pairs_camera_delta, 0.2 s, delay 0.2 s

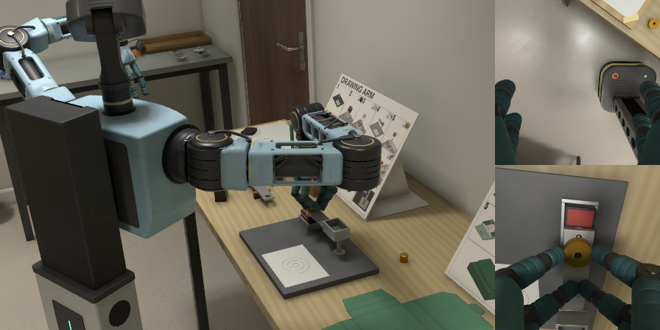R 166 97 1596, 11 94 34, 90 -24 36, 20, tips 18 -18 131, 19 19 131, -19 7 127, -19 -5 127. L -357 -219 1906, 8 91 40, 77 20 -61, 112, tips 19 66 131, 19 -66 131, -19 -66 131, -19 66 131. Base. Camera 830, -8 -91 -40

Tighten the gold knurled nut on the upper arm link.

R: position x=-17 y=+1 z=+2 rotation rx=+4.3 ry=+52.4 rz=+23.0 grip=-15 thumb thumb_x=+0 thumb_y=+12 thumb_z=-4 index index_x=+0 index_y=-18 index_z=-7 middle middle_x=+0 middle_y=-5 middle_z=-2 ring ring_x=+0 ring_y=+5 ring_z=-2 | L: position x=+0 y=+0 z=+0 rotation rx=+0.1 ry=+0.0 rz=+0.0 | base forward=+0 left=+0 turn_left=+0.0
